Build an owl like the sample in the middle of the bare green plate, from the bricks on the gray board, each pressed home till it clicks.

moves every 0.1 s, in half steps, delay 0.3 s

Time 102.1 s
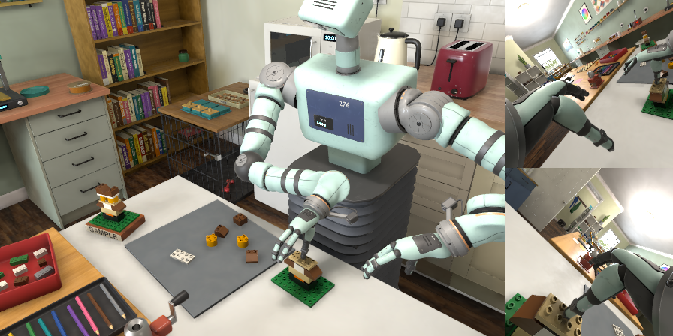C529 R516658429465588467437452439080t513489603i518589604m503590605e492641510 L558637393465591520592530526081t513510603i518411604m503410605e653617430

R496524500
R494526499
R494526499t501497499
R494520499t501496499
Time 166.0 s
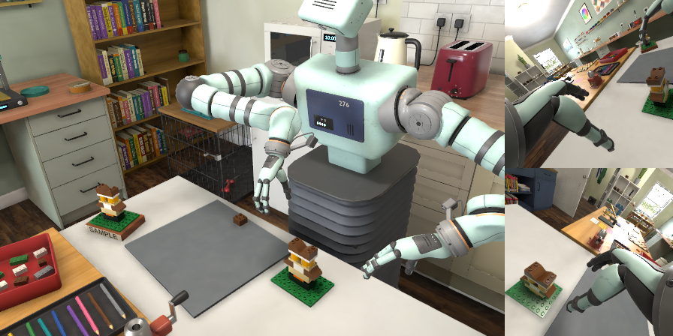C529 R509636453519596480429499430070t513498605i518581606m503581605e455586519 L558637393465591520592530526081t513510603i518411604m503410605e653617430

hold
hold
hold
hold
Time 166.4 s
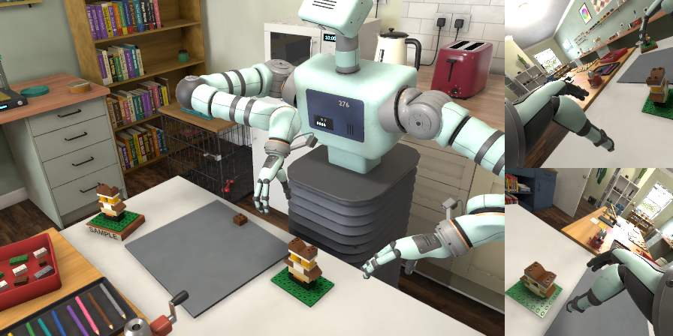C529 R509636453519596480429499430070t513498605i518581606m503581605e455586519 L558637393465591520592530526081t513510603i518411604m503410605e653616430

hold
hold
hold
hold
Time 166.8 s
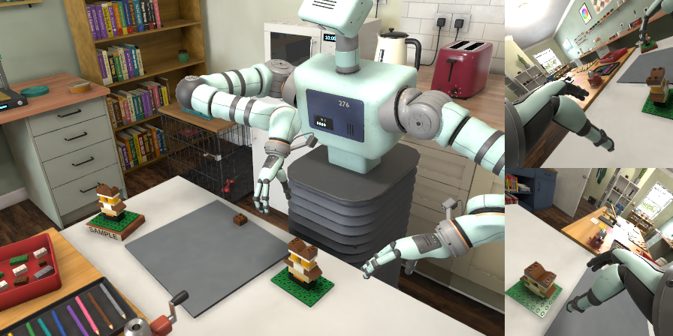C529 R509636453519596480429499430070t513498605i518581606m503581605e455586519 L558637393465591520592530526081t513510603i518411604m503410605e653617430

done
